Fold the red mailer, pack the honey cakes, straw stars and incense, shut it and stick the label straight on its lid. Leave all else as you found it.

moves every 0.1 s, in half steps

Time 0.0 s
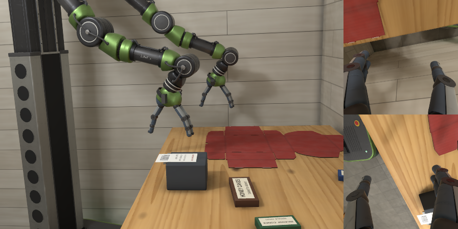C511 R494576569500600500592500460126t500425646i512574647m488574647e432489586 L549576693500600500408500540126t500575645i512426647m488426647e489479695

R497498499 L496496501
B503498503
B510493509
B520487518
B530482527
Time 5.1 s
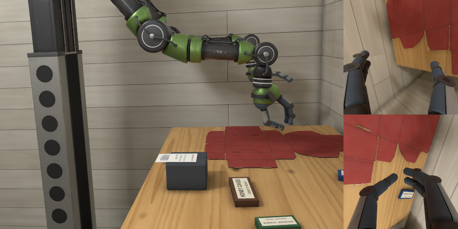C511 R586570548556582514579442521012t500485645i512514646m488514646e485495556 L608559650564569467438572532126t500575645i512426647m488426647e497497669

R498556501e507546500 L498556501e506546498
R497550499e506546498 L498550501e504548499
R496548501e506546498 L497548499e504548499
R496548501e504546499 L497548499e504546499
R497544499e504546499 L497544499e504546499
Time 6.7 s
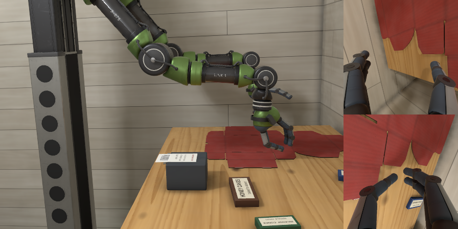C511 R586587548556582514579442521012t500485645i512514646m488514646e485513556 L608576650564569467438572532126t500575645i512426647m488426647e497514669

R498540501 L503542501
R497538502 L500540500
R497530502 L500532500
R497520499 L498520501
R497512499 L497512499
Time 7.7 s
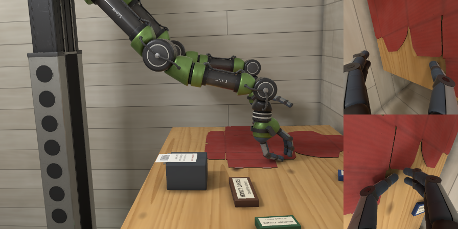C511 R586595548556582514579442521011t500486645i512514646m488514646e488510555 L609584650563570467438571532126t500573646i512426647m488426647e500512669

Rt500496501 L497506499t500504499
R495500503 L494506499t500504498
R492500505t500496502 L491506497t500505498
R486500512t500496502 L484504494
R481498515501500502500t500495502 L476504489
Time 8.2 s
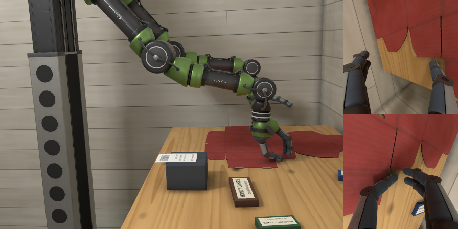C511 R585595549556582514579442521011t500486645i512514646m488514646e487511556 L608584650563570467438571533126t500573647i512426647m488426647e499512669

R481498515 L475502490t500506497
R483498511 L480502492
R490500507 L487504494t500506497
Lt500506497
Rt500496501 L493504497
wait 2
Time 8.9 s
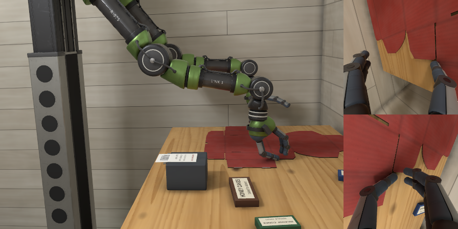C511 R583595551556582515579443520013t500484646i512514646m488514646e484514557 L605583648564570467438572533126t500575645i512426647m488426647e496515669

hold
Rt500496501 Lt500505498 B492500500
B477501500
B462502500
Rt500493502 Lt500509496 B451502499
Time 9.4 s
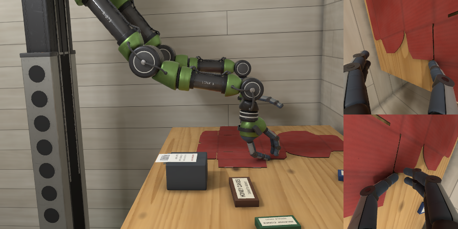C511 R573595552555582515580443520011t500486645i512514646m488514646e475514558 L595584650563570467438571533126t500572647i512426647m488426647e487515670

Rt500492502 Lt500510496 B445502499
Lt500509496 B444503499
B449503500
Rt500497501 Lt500504498 B458502500
Rt500498501 Lt500503499 B472501500
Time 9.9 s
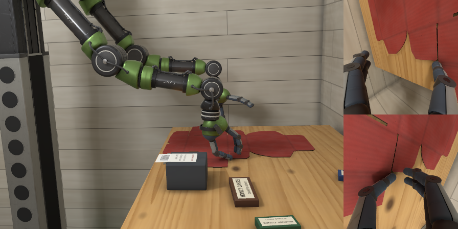C511 R545594557556582515579442520015t500482646i512514646m488514646e448513563 L567583654564569467439572532126t500578644i512426647m488426647e460515675

Rt500499501 Lt500502499 B488500499
Lt500502499
Rt500499500 Lt500501499
Rt500499500
Rt500498501 Lt500497501
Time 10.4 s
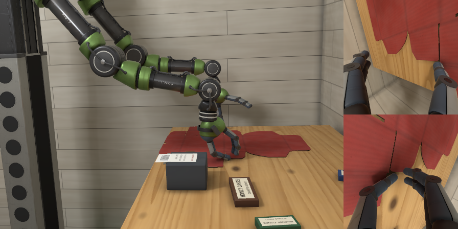C511 R544595557555582515580443520013t500485645i512514646m488514646e445513563 L566583654562571467437570533126t500581643i512426647m488426647e458514675

Lt500496502
R497500502 Lt500496502
Lt500496502
Lt500495502
hold
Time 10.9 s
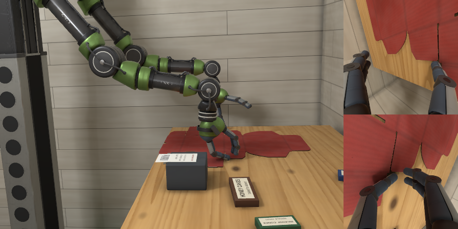C511 R544595557555582514579443520012t500485646i512514646m488514646e445513563 L566584654562571467437571533126t500576645i512426647m488426647e457515675

Rt500497501
Lt500498501
hold
R497498499 L497500499500500500500
R494500502498498501500 L494500499501502502500
R485500503499494503500 L488502496502508503500t500501500
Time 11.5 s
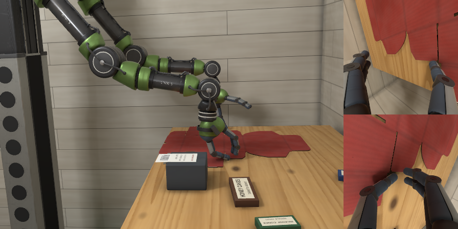C511 R544595557555582514580443521012t500485646i512514646m488514646e444514563 L566584654562571467437570534126t500572647i512426647m488426647e457515675

R472500504497486507500 L474504493504514507500
R454500504497478509500t500496501 L456506488508522512500t500503499
R437500506493468514500 L437510484513532520500
R423502507490462518500 L420516481518540524500t500504498
R413502509490456521500 L408518477523548528500t500505498
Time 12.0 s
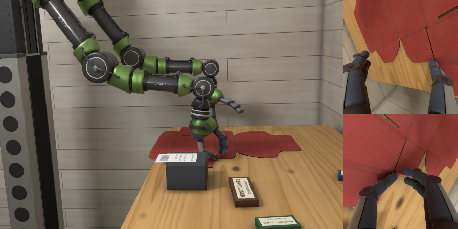C511 R532595558543588521578452539013t500484646i512514646m488514646e438518564 L554586651545581463439559553126t500572647i512426647m488426647e455516674

R408502510488454522500 L401520474526550528500t500505498
R410502509487454520500 L400522475528548527500t500505497
R419502508488458518500 L408520479527542523500t500504498
R432504506488466515500 L421516485524534518500
R448504505490474511500 L442512488518526512500
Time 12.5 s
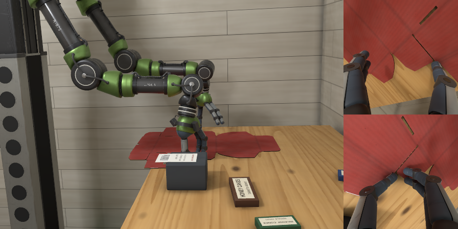C511 R515595560524594523568466566013t500484645i512514646m488514646e428524567 L534590647519594470452535580126t500577644i512426647m488426647e449519669

R466502506494484506500 L461508492512516507500
R481502503498490504500 L478504495505510504500
Lt500499500
L496500501501502502500
Lt500498501
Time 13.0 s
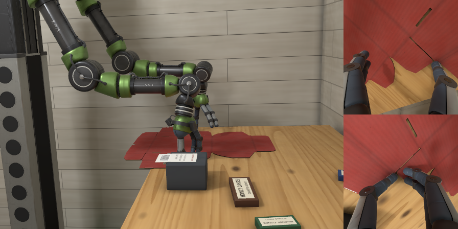C511 R512595561521595523564469570013t500484645i512514646m488514646e426525567 L531591646514595472456531584126t500577644i512426647m488426647e447520668

Lt500498501
hold
R496498501 L498494501t500498501
R494490502499500498500 L501486504499500498500t500498501
R485478510500496493500 L503476508492500496500
R469470523499492484500t500499500 L506466513483500489500
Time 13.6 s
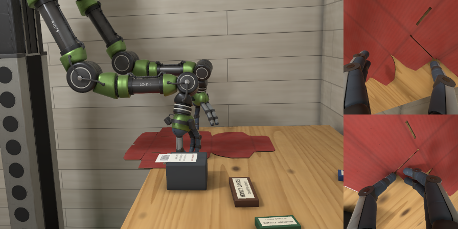C511 R510593562522595523563468571016t500481646i512514646m488514646e424525568 L531589647515594471457533584126t500575646i512426647m488426647e447521669

R445468543500484471500t500502499 L508462519470502484500
R419476565501476458500t500503499 L508464523456504474500t500501500
R398482581502468448500 L508470523445506467500
R387488591502466441500 L508474523437506462500
R386488592501464440500 L508476523433506460500
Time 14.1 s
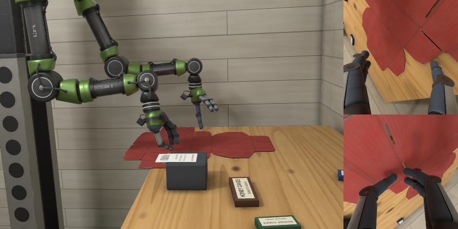C511 R492589577547583530533452581013t500484645i512514646m488514646e390532571 L534582651531572438470569566126t500576646i512426647m488426647e436526677

R386490592503464438500 L511478524433506460500
R386492592503464438500 L511480524433504460500
R385498590503466443500 L511482521433504460500
R390504584503472453500 L511482521436504461500
R399512576502480467500 L511486521439504461500
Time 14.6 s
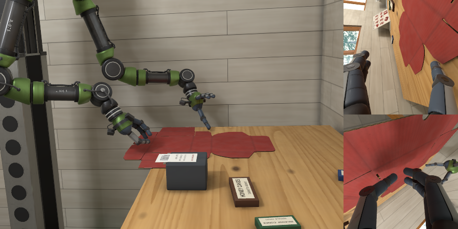C511 R469588597568559544493447584013t500484645i512514646m488514646e354525558 L537576654542522412497597524126t500576646i512426647m488426647e430528684

R417522559504486481500 L512492518446502466500
R443530540503492491500 L510506515458500473500
R465536520 L505518511472500483500
R485538510 L501524504
R492536503 L501520497
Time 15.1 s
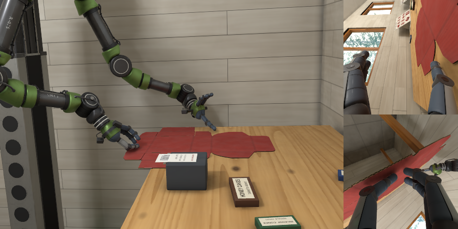C511 R459594604569555547486446583013t500484645i512514646m488514646e354522545 L539578657542493410513599499126t500576646i512426647m488426647e438525689

R497530502 L501512487
R497524499 L510502475500500500500
R497516499 L517496460
L523494447499502498500
L525492440
